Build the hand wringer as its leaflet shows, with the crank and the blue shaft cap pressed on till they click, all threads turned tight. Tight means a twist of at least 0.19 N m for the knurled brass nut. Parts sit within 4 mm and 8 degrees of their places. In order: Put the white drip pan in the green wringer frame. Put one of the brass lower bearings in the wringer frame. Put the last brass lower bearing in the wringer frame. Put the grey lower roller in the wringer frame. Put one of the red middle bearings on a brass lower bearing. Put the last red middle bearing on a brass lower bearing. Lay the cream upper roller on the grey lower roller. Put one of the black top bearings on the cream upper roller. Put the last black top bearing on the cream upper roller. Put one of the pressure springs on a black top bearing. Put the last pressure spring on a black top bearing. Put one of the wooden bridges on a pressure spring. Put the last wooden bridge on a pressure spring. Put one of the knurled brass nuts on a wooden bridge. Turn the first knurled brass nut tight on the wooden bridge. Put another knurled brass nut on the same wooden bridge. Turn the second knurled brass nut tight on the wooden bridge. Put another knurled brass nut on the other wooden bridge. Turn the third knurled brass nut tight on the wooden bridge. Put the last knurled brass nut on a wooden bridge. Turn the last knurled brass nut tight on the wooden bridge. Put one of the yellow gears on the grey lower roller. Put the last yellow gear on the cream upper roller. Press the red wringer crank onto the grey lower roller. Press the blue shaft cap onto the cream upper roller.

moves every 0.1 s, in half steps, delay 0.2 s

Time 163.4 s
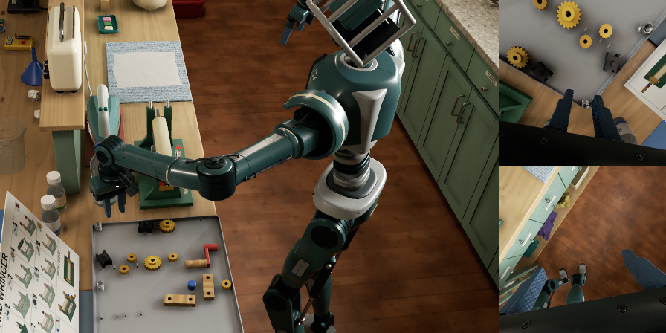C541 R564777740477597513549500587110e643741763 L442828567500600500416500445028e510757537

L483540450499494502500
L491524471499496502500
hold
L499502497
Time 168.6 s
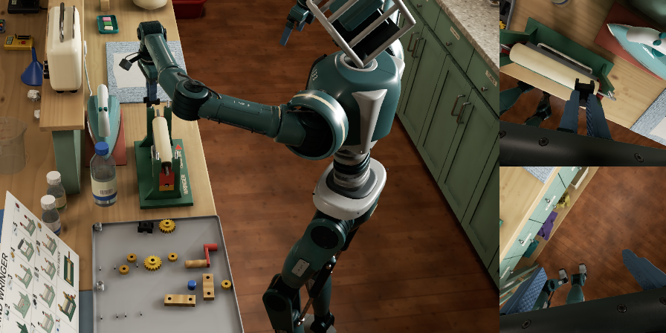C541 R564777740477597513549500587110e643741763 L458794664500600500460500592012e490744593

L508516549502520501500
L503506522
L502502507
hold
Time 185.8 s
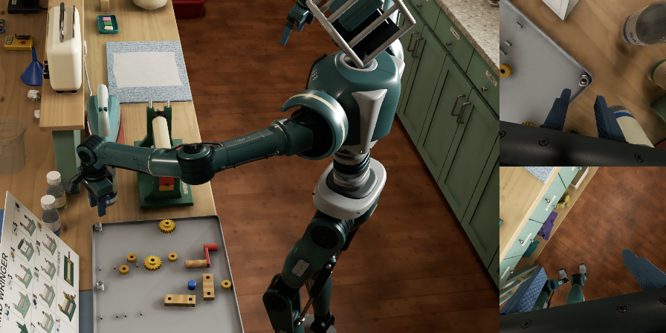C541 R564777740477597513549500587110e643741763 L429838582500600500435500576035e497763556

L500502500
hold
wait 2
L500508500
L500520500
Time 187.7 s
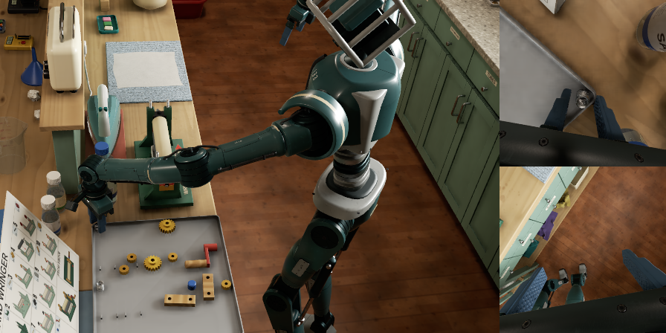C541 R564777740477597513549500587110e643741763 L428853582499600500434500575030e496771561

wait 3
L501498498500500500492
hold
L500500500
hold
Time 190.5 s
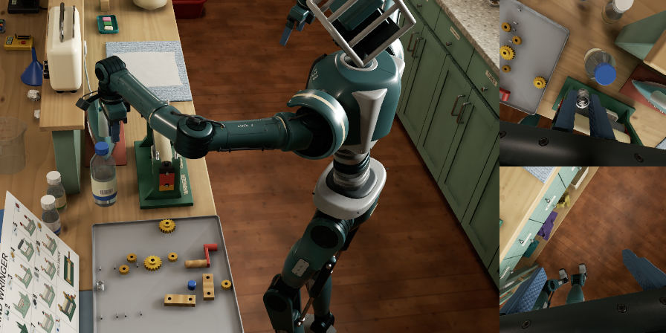C541 R564777740477597513549500587110e643741763 L438794613500600499458501591018e494748562

L539502615503512499500
L539506615501512498500
L538510617500512500500
L538518617500512500500
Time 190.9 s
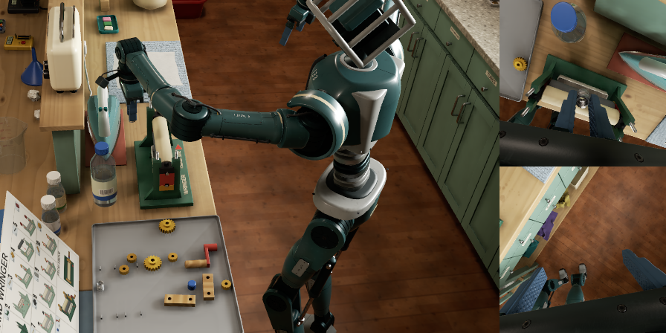C541 R564777740477597513549500587110e643741763 L447794639500600500466500594018e491746575

L539522615502512501500
L536524610502512501500
L533522600502512501500
L526518577500508500500
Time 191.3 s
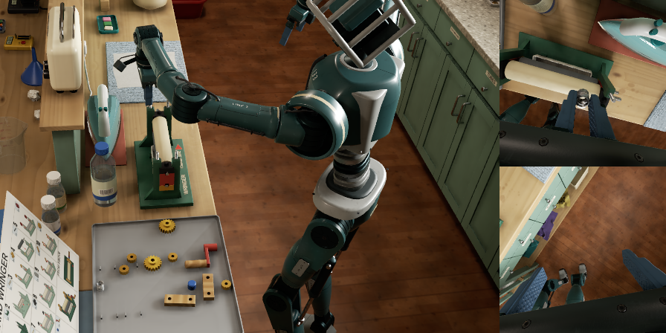C541 R564777740477597513549500587110e643741763 L455798664500600500475500597018e490747595

L517510548500504500500
L507504522
hold
hold
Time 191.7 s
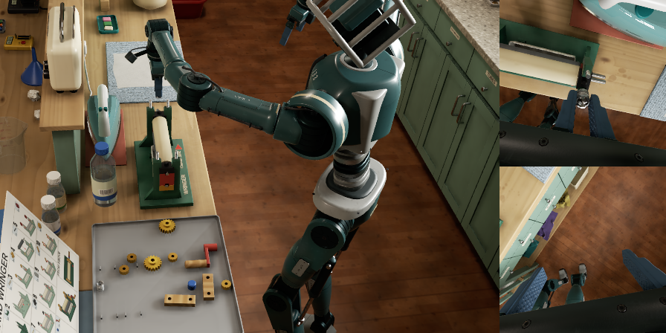C541 R564777741477597513549500587110e643741763 L460801679500600500480500598018e492749610

L500500500
L500502500
L500506500500502500500
L500514500502502501500
L502530501
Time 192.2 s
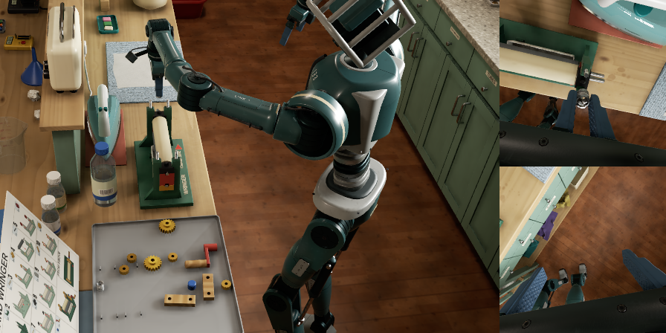C541 R564777740477597513549500587110e643741763 L460801679500600500480500598018e492749610

L502546501
L500552500
L500552500
L500540500
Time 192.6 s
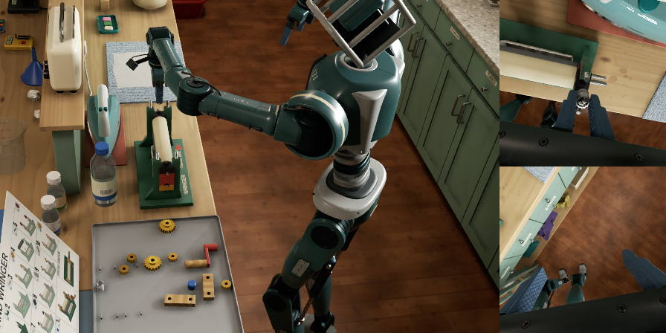C541 R564777740477597513549500587110e643741763 L461809679500600501481499598018e492752610

L500528500
L500514500
L500508500
L500504500
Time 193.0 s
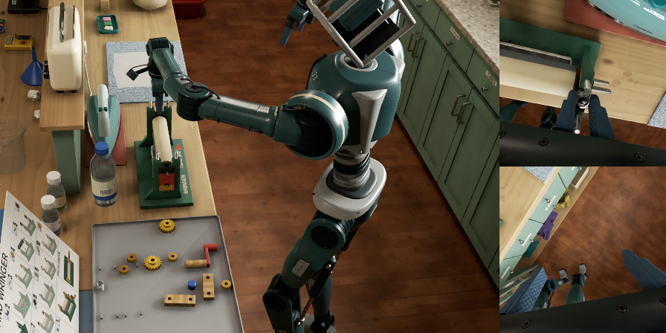C541 R564777740477597513549500587110e643741763 L461817679500600501481499598018e491756610

hold
hold
L500500500500500500510
hold
hold
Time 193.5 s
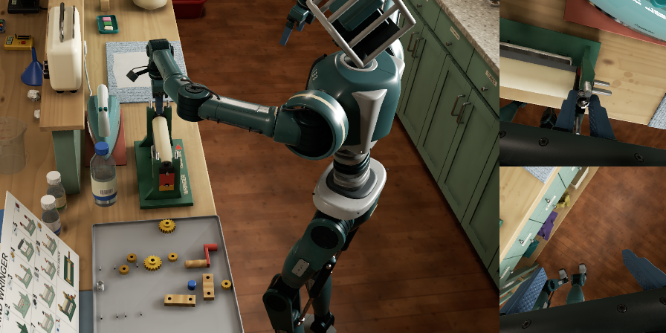C541 R564777740477597513549500587110e643741763 L461817679500600501481499598018e491757610

hold
L500496500
L500486500
L500470500
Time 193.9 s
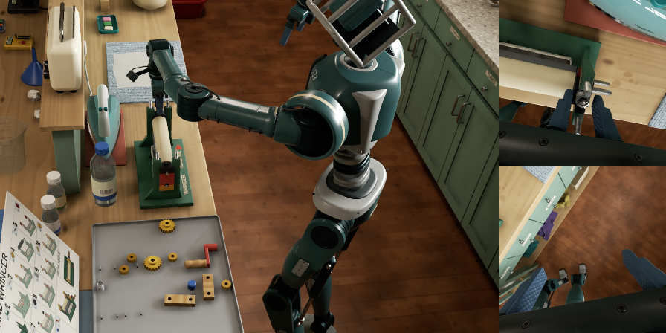C541 R564777740477597513549500587110e643741763 L461817679500600501481499598028e491757610

L500448494500498500500
L499430485500492500507
L493430458500476500500
L490440431500460500500e491460434
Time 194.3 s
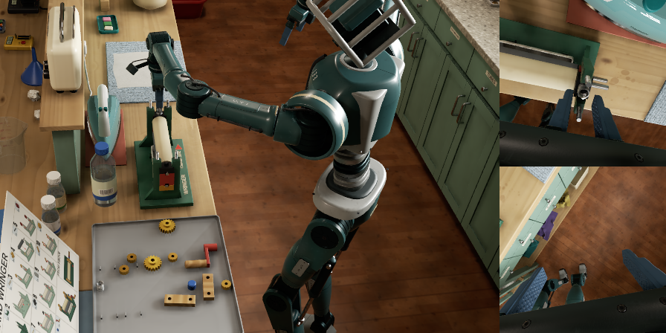C541 R564777740477597513549500587110e643741763 L461809678500600501479499598028e491754609

L485454402500444500500e491468408
L484466387500436500500
L483480378501432498500
L483490378499430497500
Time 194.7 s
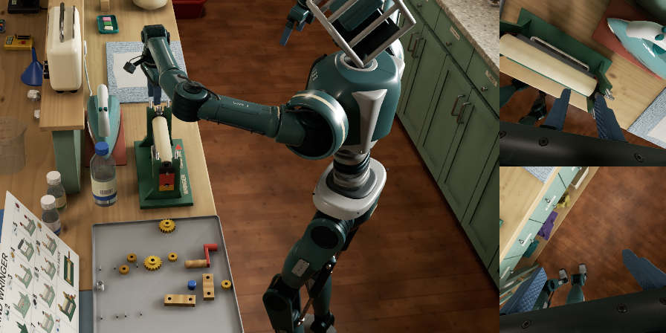C541 R564777740477597512549500587110e643741763 L458797661499600501448499586035e490746595

L481496377498430499500
L481500377498432499500
L481502377501432498500
L481508377500430500500
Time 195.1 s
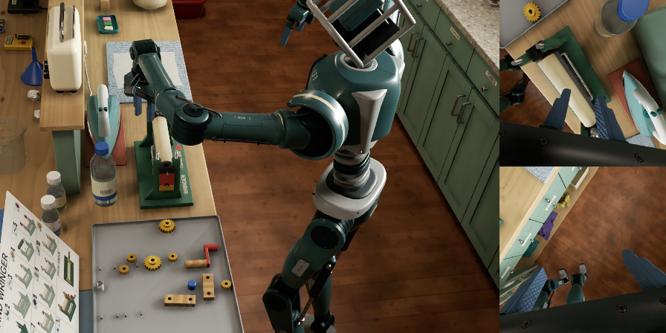C541 R564777740477597512549500587110e643741763 L454795635499600501413499548035e492746572

L482520380498430499500
L484534387499432497500
L483548390501432498500
L483558390500432500500e539514443
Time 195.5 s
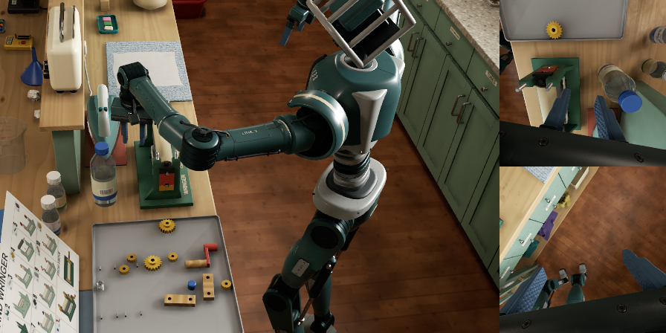C541 R564777740477597513549500587110e643741763 L450798608500600501400500498035e499749553

L484562393500430500500
L483562395500430500500
L482562392498432499500
L483562390498432499500
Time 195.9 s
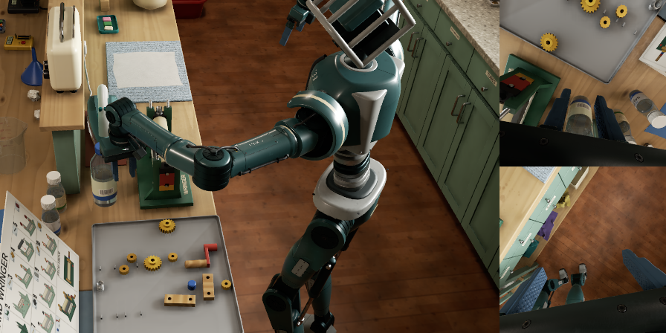C541 R564777740477597513549500587110e643742763 L447810585500600501414500449035e507753540

L484562393500432500500
L484562393500430500500
L482562392500432500500
L483562395500432500500
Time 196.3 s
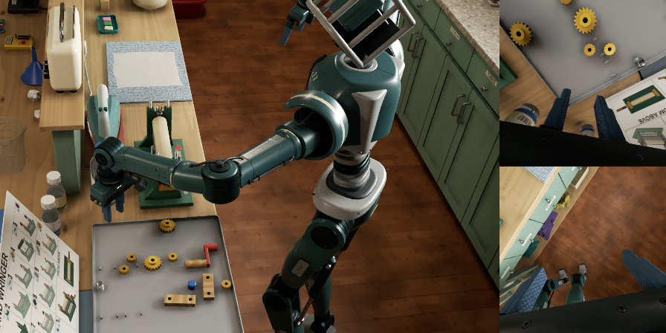C541 R564777740477597513549500587110e643741763 L443824561500600501451501413035e512757534

L484560399500434500500
L484556406500440500500
L487542428500454500500
L493526453498470499500
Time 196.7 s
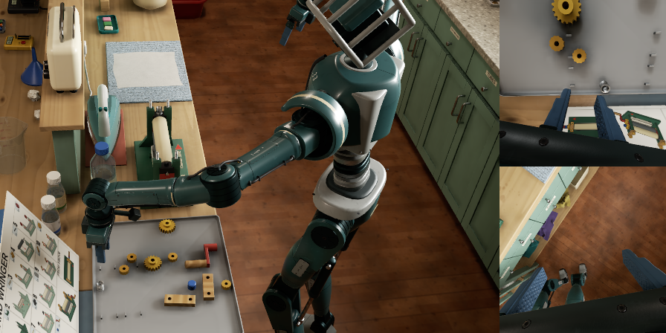C541 R564777740477597513549500587110e643741763 L440837538500600501500501400035e512760534

L496512480498486499500
L498504495499496502500
hold
hold
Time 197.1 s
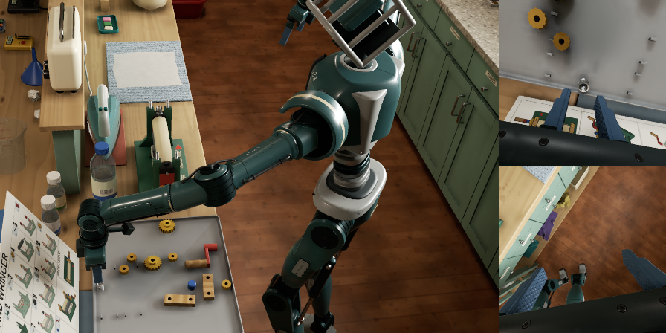C541 R564777740477597513549500587110e643741763 L438842529500600500519500402035e509763537

hold
hold
hold
L499500502
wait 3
L500510500
L503522499501500498500
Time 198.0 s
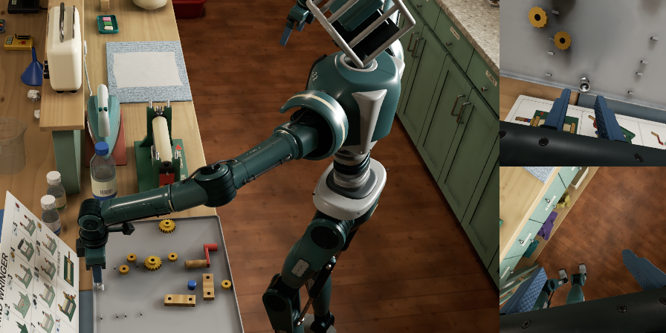C541 R564777740477597513549500587110e643741763 L438842529499600500519500402035e510763537

L503538497
L503546497
L503546499
L501536498
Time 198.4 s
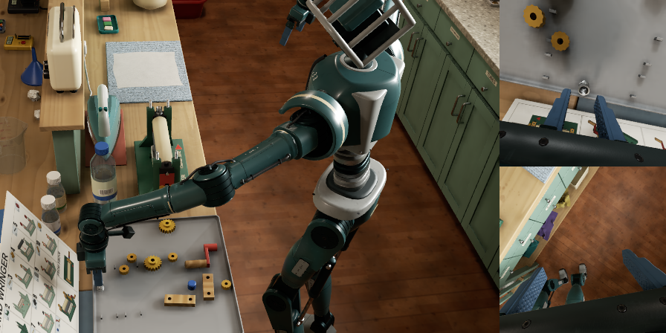C541 R564777740477597513549500587110e643741763 L438846529500600500519500402035e508765539

L500524500
L500514500
hold
hold
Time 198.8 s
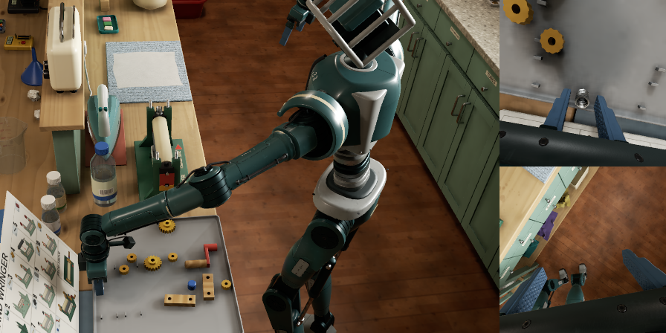C541 R564777740477597513549500587110e643741763 L439854529500600500519500402035e506769542

L501500498498500499477
hold
hold
hold
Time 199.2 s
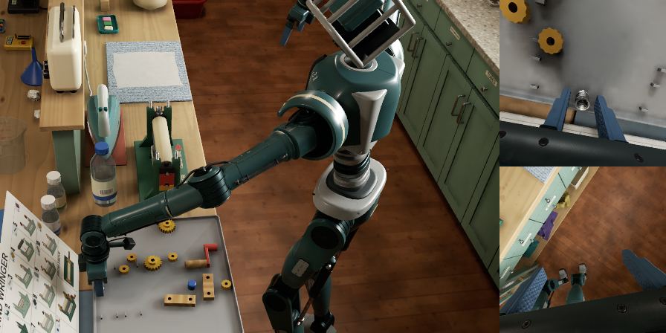C541 R564777740477597513549500587110e643741763 L439855529500600500519500402031e506769542

hold
hold
hold
L500500500500500500490
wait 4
L500490500
L499480502
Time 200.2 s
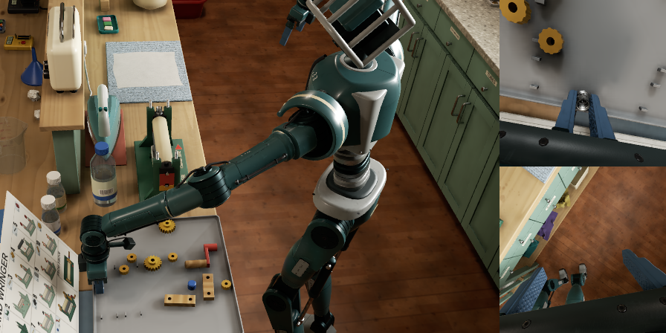C541 R564777740477597513549500587110e643741763 L439855529500600500519499402018e506769542

L504460508500508500500
L508442520500520500500e519462469
L517434537502540501500e528458461
L523436557502560501500
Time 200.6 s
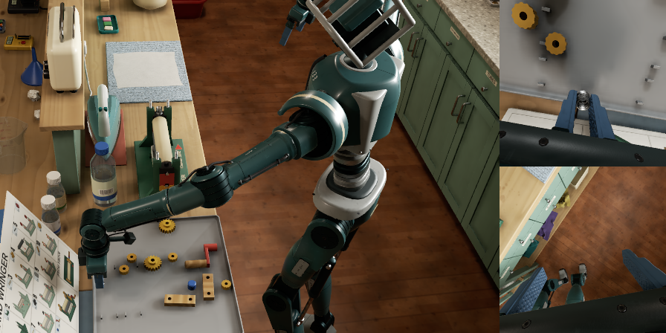C541 R564777740477597513549500587110e643741763 L439849530500600499515499401018e508766540

L527440570500572500500
L529442576500578500500
L530444578500580500500
L531446576500580500500
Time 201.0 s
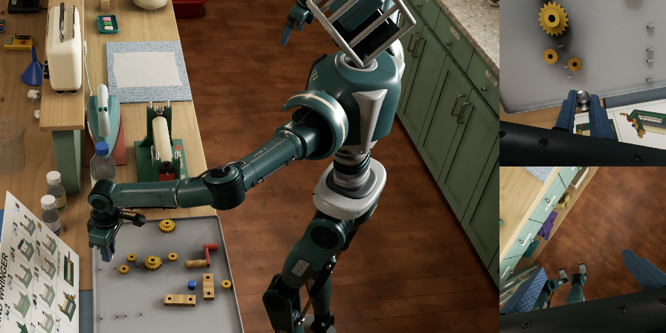C541 R564777740477597513549500587110e643741763 L444835543500600500469500405018e515759532

L531446576500580500500
L530446578501580498500
L530446578501580498500
L530446578501580498500
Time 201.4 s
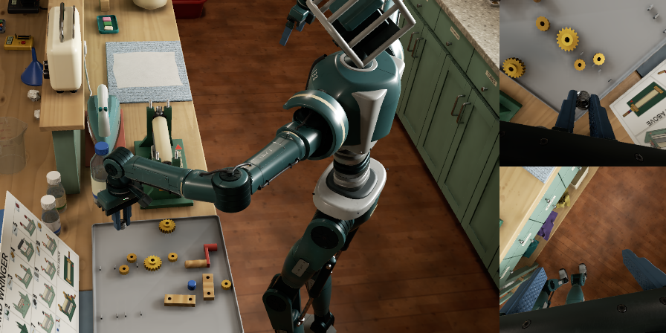C541 R564777740477597513549500587110e643741763 L451823560499600499421499439018e519757528

L531446576500578500500
L528446577500578500500
L528446577501580498500e481486519
L530448578501580498500e474484525
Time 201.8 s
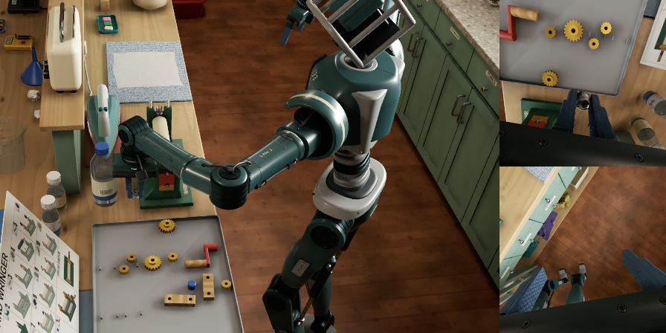C541 R564777740477597513549500587110e643741763 L457812577499600500400499495018e517756530

L530454578500580500500e474480527
L531464581500580500500e471484530
L532478585500580500500
L535492588501580498500
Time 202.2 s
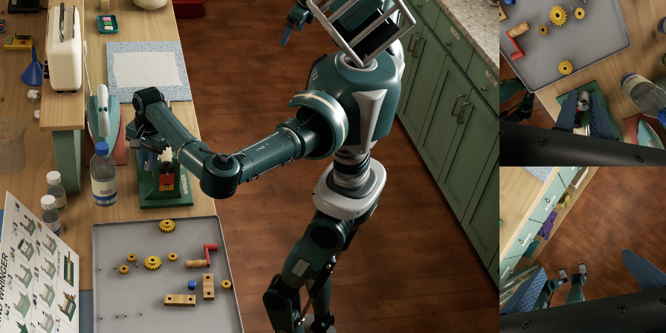C541 R564777740477597513549500587110e643741763 L463801594500600500415500553018e512753535

L531504583501576498500
L527512570500570500500
L517516548502554501500
L508516526502536501500
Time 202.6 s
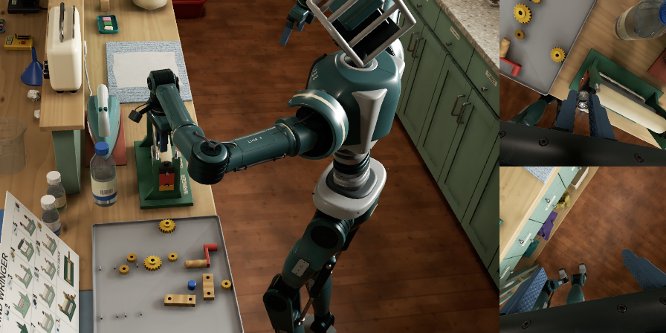C541 R564777740477597513549500587110e643741763 L471800612500600500458500591018e504751544

L503512510500516500500
L502504501500504500500
hold
hold
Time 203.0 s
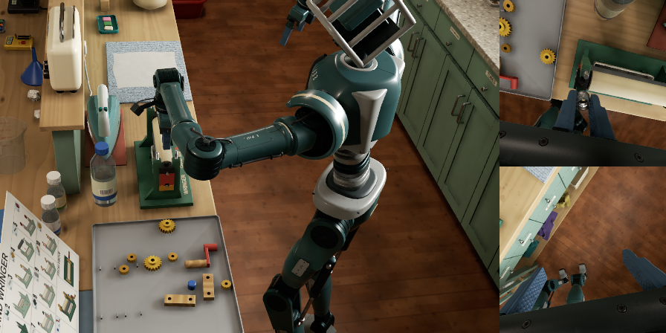C541 R564777740477597513549500587110e643741763 L472803618500600500480500598018e501751548

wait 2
L500504500
L502510501
L502522501
L502534501498502499500
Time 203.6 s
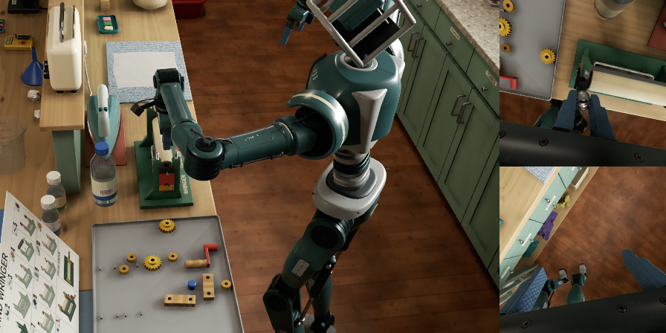C541 R564777740477597513549500587110e643741763 L472803617500600500480500598018e501752547

L502544501
L500548500500500500500
L500544500e499508502
L500538500e500504500
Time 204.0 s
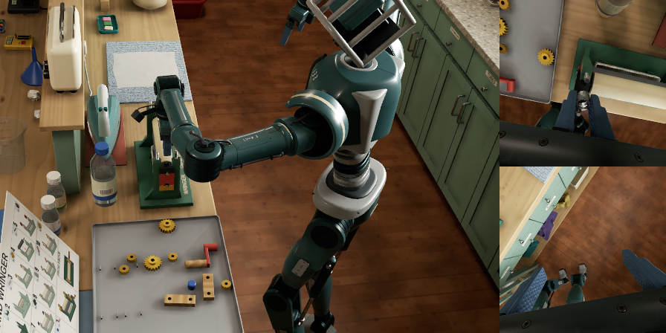C541 R564777740477597513549500587110e643741763 L473810618500600499481501598018e501754548

L499526502
L500516500
L500510500
hold
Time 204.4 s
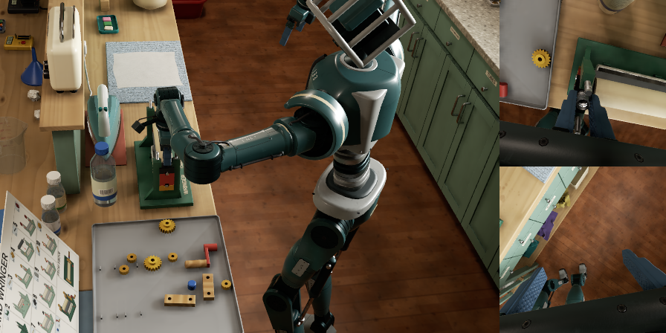C541 R564778740477597513549500587110e643741763 L473818618500600500481500598018e501755548

L500502500
hold
hold
L500500500500500500510
hold
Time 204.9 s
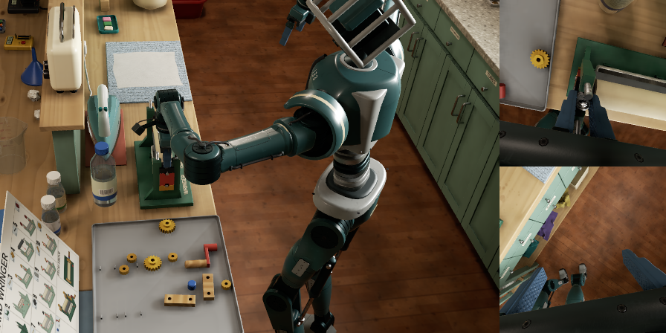C541 R564777740477597513549500587110e643741763 L473819618500600500481500598018e501756548

hold
hold
L500498500
L500486500
L500470500
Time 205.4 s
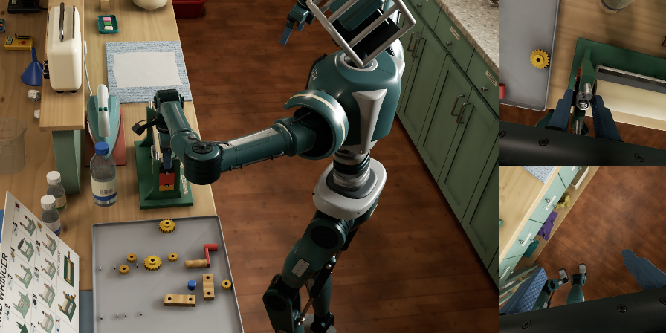C541 R564777740477597513549500587110e643741763 L473819618500600500481500598028e501756548

L501448498
L502430494500496500512
L509428480500486500500
L518440460500474500500
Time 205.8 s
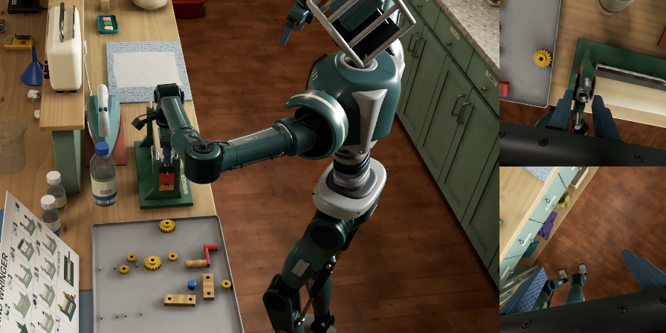C541 R564777740477597513549500587110e643741763 L473813617500600500480500598028e501754547

L530464430500462500500
L541488406500454500500
L547516395498450499500
L548536398498450499500
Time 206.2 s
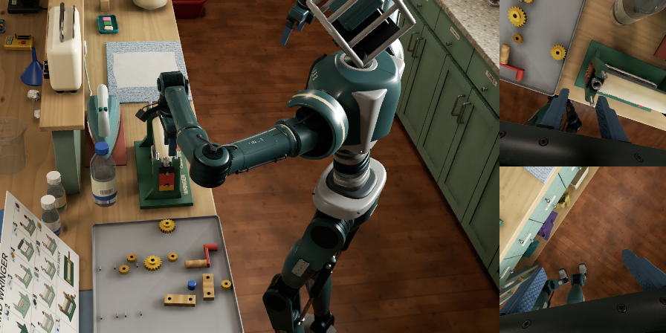C541 R564778741477597512549500587110e643741763 L477800609500600500463500593040e507752540

L547552402501450498500
L543560405501450498500
Re500500500 L543564407500450500500e605520452
L543566407500450500500e612520458
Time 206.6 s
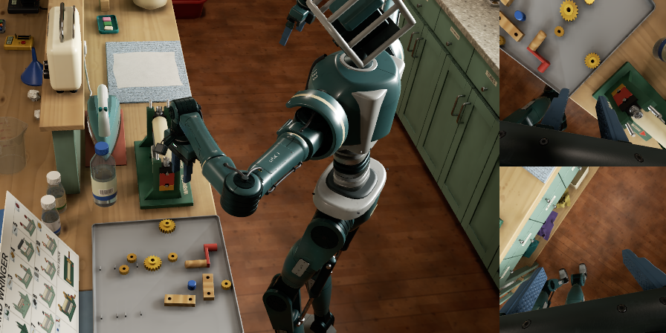C541 R564777740477597512549500587110e643741763 L487807587500600500431500573040e527757523

L543566407500450500500e610512468
L543566407500450500500e601506482
L543564407500450500500
L540564408500452500500
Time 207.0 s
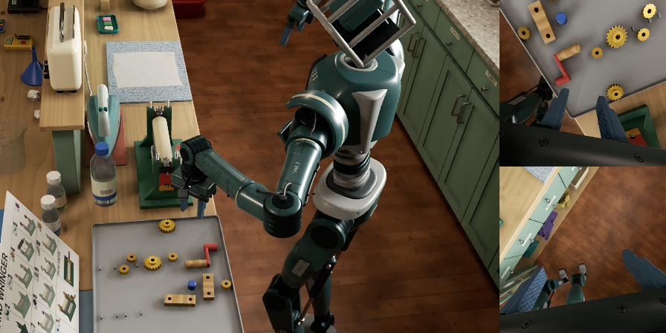C541 R564777740477597513549500587110e643741763 L496821566500600500409500542040e551760514

L539562410500454500500e576500501
L537558418500456500500e566508504
L528544438500466500500
L518526460500478500500
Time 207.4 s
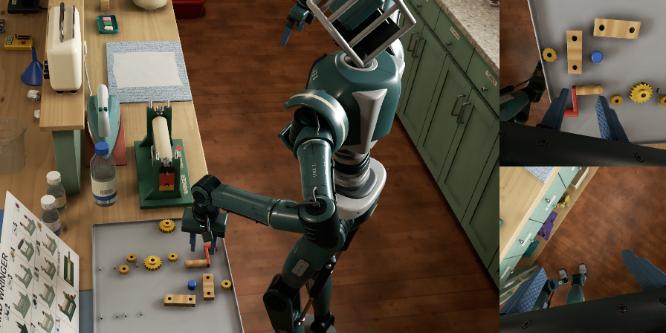C541 R564778740477597513549500587110e643741763 L505835546500600500400500507040e570760512

L509512480498490499500
L502504494
hold
hold
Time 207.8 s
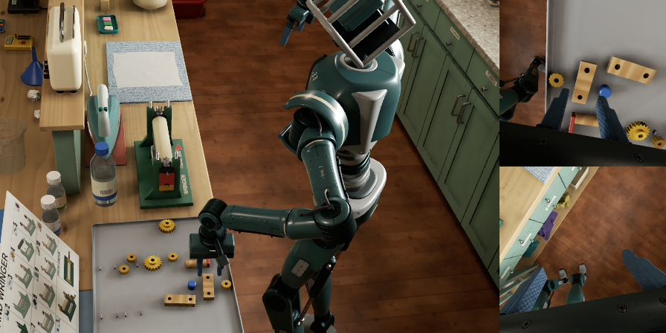C541 R564777740477597513549500587110e643741763 L510842536500600500401500489040e577761513

L500506500500500500496
L498516499
L498528499
L498538499502502501500
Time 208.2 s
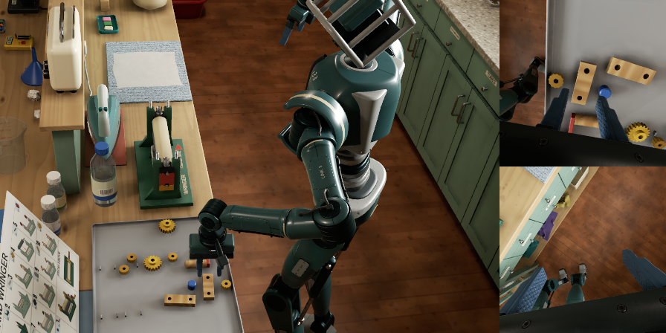C541 R564777740477597513549500587110e643741763 L510842536500600500401500489038e577761513

L498544499e485510499
L498542499e487516500
L498534499
L500524500
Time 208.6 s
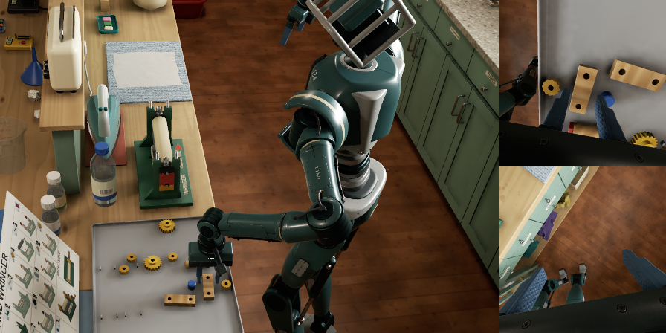C541 R564777740477597513549500587110e643741763 L510850535500600500401500490036e573762512

L500514500
L500508500
L499504502
hold
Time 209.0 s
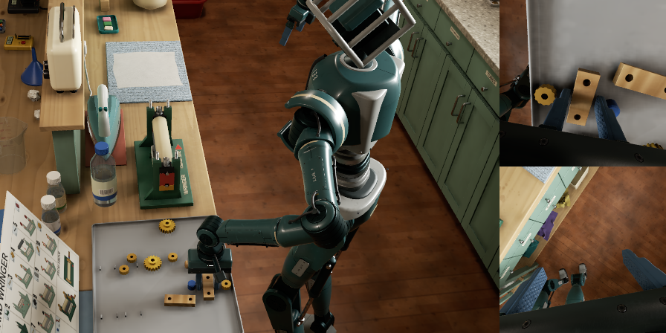C541 R564777740477597513549500587110e643741763 L509856535500600500401500490036e571764512

L500500500
L500500500500500500483
hold
hold
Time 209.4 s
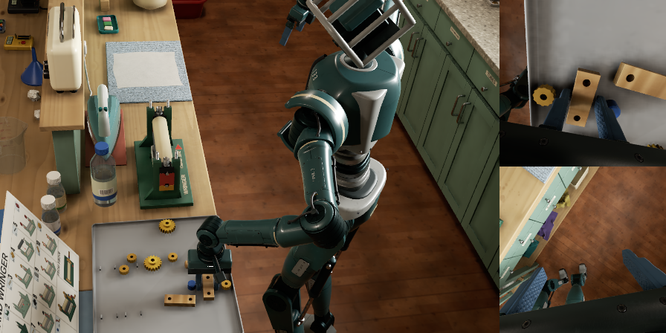C541 R564777740477597513549500587110e643741763 L509856535500600500401500490036e571764512

hold
hold
hold
L501492498500500500490
L500480500
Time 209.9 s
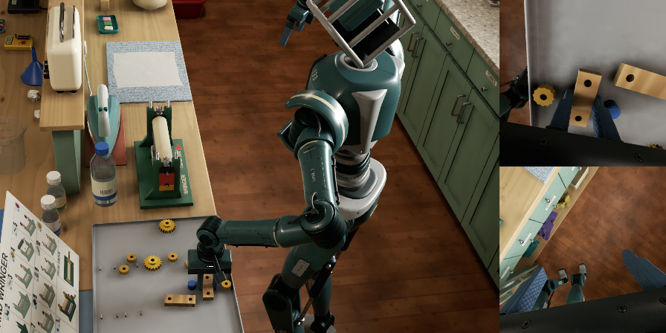C541 R564777740477597513549500587110e643741763 L509856535500600500401500490027e571764512

L497460509500504500500
L494442523500508500500e508492501
L486432548498516499500e492496499
L476430570498522499500e467496497
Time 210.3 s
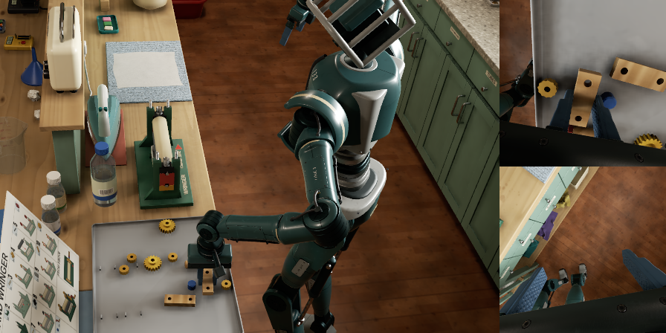C541 R564777740477597513549500587110e643741763 L509850537500600500400500492026e572762512

L470434587500528500500e444494498
L469436595501532498500e428500501
L468434599501532498500e413500506
L468434599500532500500e404500514
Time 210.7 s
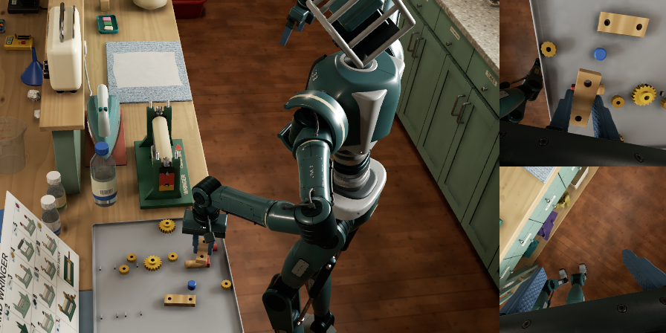C541 R564778740477597513549500587110e643742763 L503835553500600500400500509026e566761512

L468436599500532500500
L466436598500532500500
L466436598500532500500
L466436598500532500500
